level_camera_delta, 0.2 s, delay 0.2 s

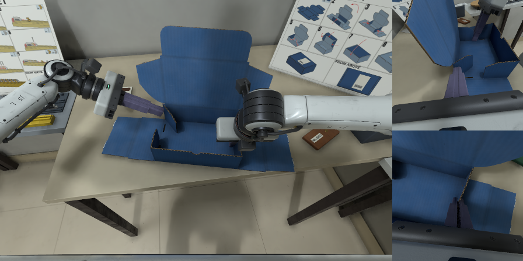R 112 479 306, 1 93 36, 100 -1 0, 4. L -114 440 394, 85 53 4, 4 1 -100, 0. Base. Head 0 54. Camera 1298, 0 81 59, 100 0 0

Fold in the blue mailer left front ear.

R492503503501500501496 L515501491498505499540 B500500500
